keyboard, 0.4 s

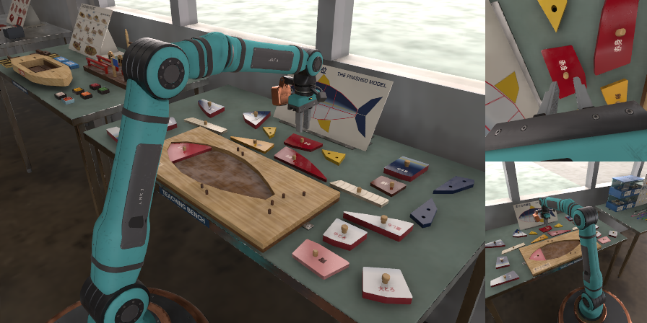R 187 595 1275, 0 100 0, -72 0 -70, 28. Base. Camera 663, -1 49 87, 100 3 0

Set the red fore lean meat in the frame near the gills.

> f25 w1
